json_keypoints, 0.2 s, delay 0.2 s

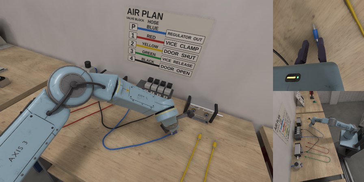R 757 -7 45, 48 -14 -87, -25 -97 1, 27. Base. Camera 325 -167 571, 56 57 -60, 75 -65 8
{"arm": {"points": [699.9, 9.8, 148.9, 763.3, 16.4, 44.5, 751.4, -29.4, 45.2]}, "base": [0.0, 0.0, 0.000]}

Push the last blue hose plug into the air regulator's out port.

{"arm": {"points": [715.1, 6.0, 121.4, 778.7, 12.6, 17.2, 766.9, -33.2, 17.8]}, "base": [0.1, -0.2, 0.000]}
